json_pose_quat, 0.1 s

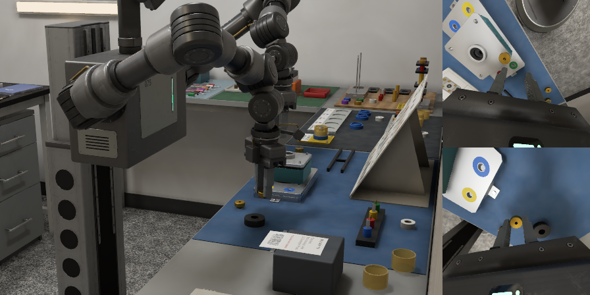R 477 -133 55, -1 0 -100, 79 -61 -1, 25. L 433 134 130, 0 0 -100, -67 74 1, 38. Base. Camera 908 -1486 566, -36 89 -28, 93 37 0
{"right": {"position": [0.477, -0.133, 0.055], "rotation": [0.003, -0.898, -0.439, 0.006], "gripper": 0.025}, "left": {"position": [0.433, 0.134, 0.130], "rotation": [0.001, 0.359, -0.933, -0.003], "gripper": 0.038}, "base": [0.000, 0.000, 0.000]}

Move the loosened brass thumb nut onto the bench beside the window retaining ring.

{"right": {"position": [0.477, -0.133, 0.035], "rotation": [0.001, -0.900, -0.436, 0.006], "gripper": 0.020}, "left": {"position": [0.438, 0.108, 0.133], "rotation": [0.004, 0.229, -0.973, 0.001]}}
